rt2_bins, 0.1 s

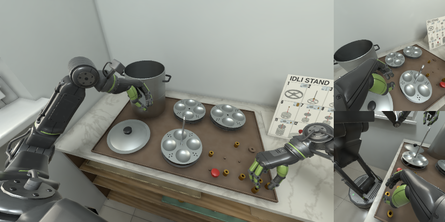R 392 -196 933, -47 -7 -88, -16 99 0, 25, tips 15 27 124, 24 67 125, 7 67 125, -10 40 66, -21 39 59. L 430 258 1100, 1 -50 -87, -100 -1 -1, 12, tips 15 -33 124, 24 -60 125, 6 -60 125, -10 -40 66, -22 -39 59. Base. Camera 99 33 1437, 67 29 -68, 40 -92 0

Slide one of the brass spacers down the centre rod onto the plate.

0 128 128 124 128 128 128 187 128 128 128 128 128 128 128 128 128 128 128 128 128 128 128 128 128 128 128 128 128 222 128 128 128 128 128 128 128 128 128 128 128 128 128 128 128 128 128 128
